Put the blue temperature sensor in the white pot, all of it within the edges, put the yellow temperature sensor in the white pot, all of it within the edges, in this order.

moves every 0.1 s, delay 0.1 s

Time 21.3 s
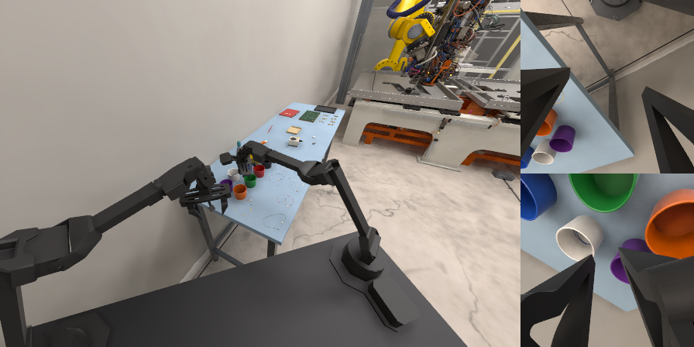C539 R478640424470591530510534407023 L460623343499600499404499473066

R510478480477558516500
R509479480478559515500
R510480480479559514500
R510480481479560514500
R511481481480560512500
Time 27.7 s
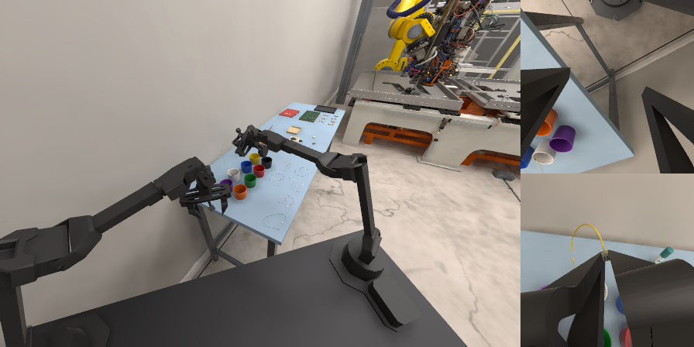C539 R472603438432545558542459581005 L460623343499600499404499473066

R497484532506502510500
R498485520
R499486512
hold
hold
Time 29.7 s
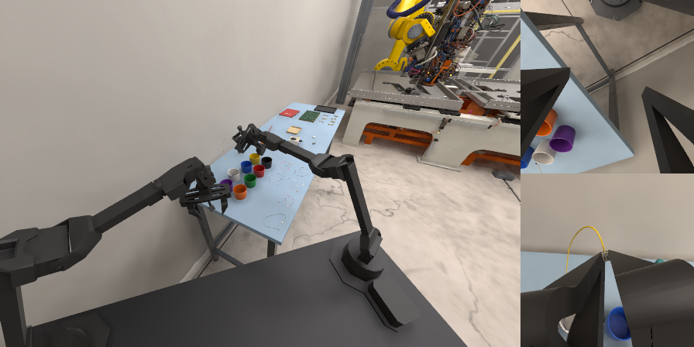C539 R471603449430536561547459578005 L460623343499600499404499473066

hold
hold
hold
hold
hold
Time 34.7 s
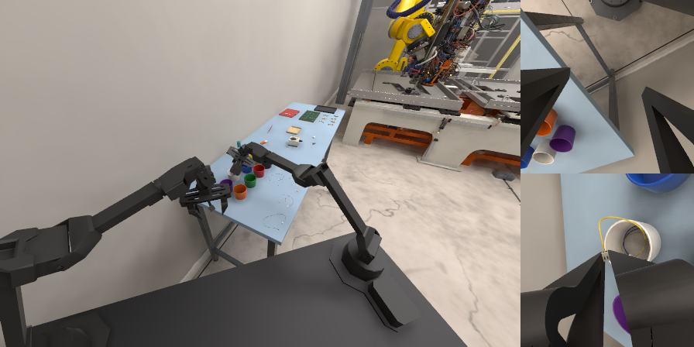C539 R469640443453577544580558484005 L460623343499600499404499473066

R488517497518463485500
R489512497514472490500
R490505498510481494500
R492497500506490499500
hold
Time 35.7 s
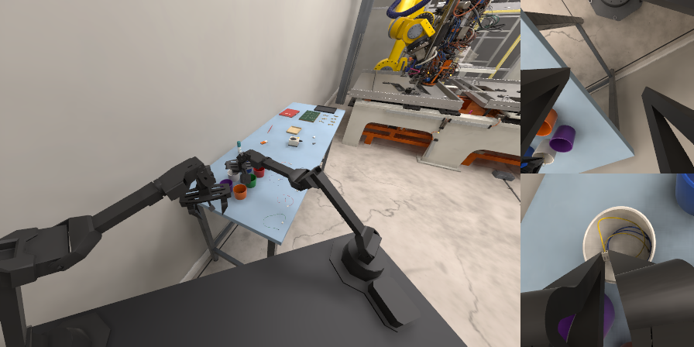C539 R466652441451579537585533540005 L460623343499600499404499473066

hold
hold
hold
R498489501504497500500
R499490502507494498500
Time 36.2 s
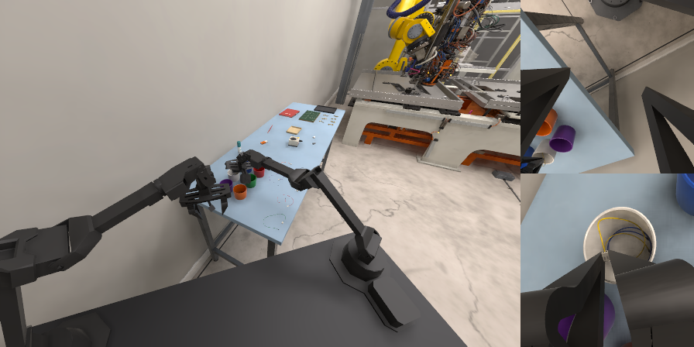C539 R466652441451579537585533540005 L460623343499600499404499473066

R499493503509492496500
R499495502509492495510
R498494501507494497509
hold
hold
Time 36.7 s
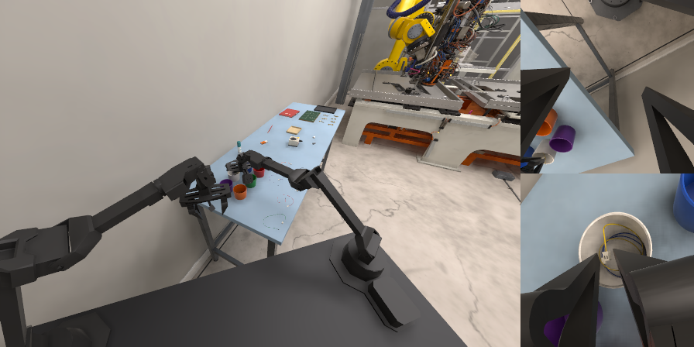C539 R466653442453579539583524551014 L460623343499600499404499473066

R498493500
hold
hold
hold
hold
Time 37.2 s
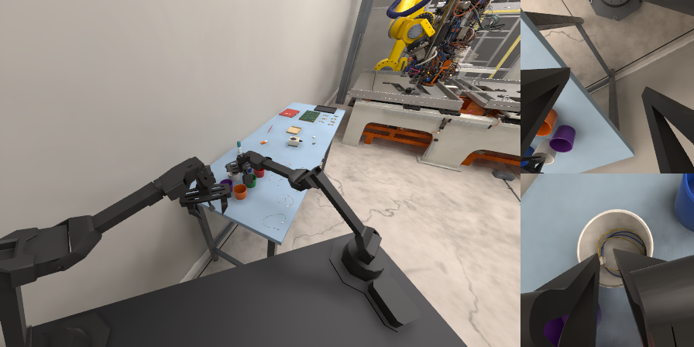C539 R466653442453579539583523551014 L460623343499600499404499473066

hold
hold
R497481500503500503500
R497471500504500505500
R498464500506500507500
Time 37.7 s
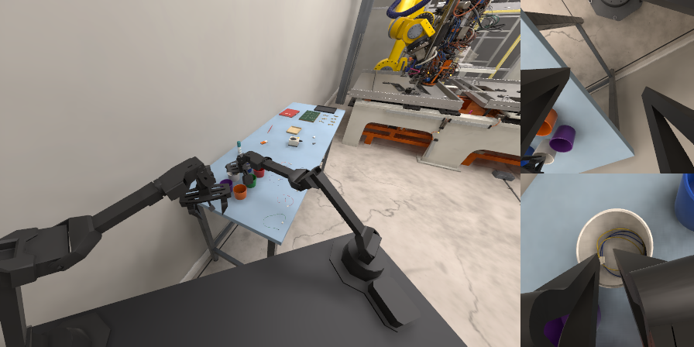C539 R466654442453579539583523551014 L460623343499600499404499473066

R499451499508500509500
R504431494
R510417488
R521415477502500503500
R531424468499499499500
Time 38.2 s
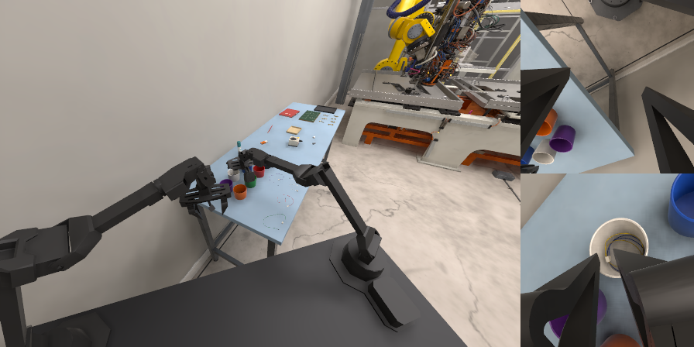C539 R469643440450576542582525552014 L460623343499600499404499473066

R534439465
R531453469500500500540
R524463476502500502540
R516470484502500503534
R509474491
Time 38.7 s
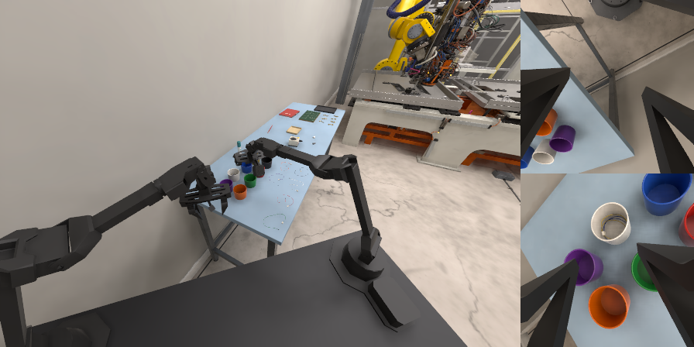C539 R481630429453579539583523551055 L460623343499600499404499473066

R504476495
hold
hold
hold
hold
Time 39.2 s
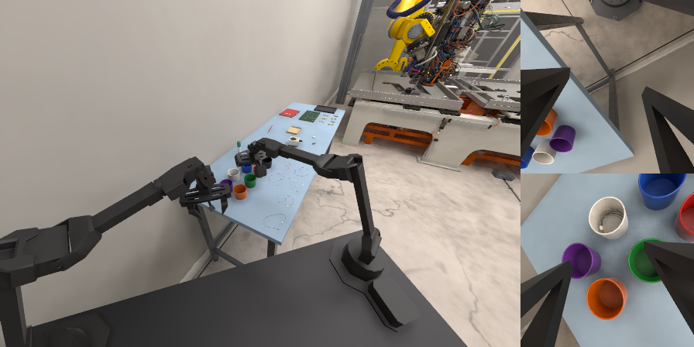C539 R482630427453580539583524551066 L460623343499600499404499473066

hold
hold
hold
hold
hold
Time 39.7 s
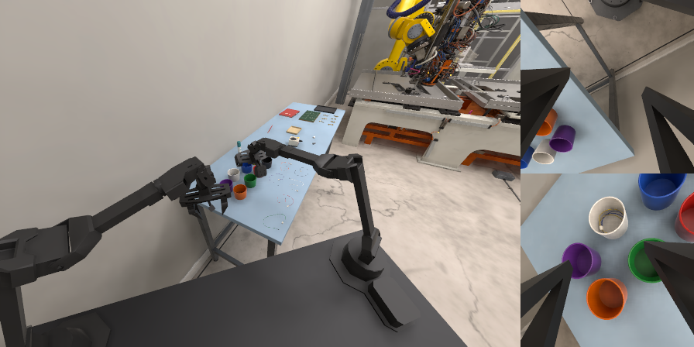C539 R482630427453580539583524551066 L460623343499600499404499473066

done
